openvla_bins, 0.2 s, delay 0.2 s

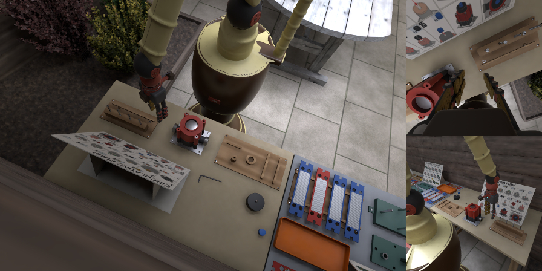R -190 -98 944, -8 42 91, -70 -67 25, 50. Base. Camera 1756, 8 -42 -91

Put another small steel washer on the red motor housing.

121 134 140 130 120 111 97 128 128 128
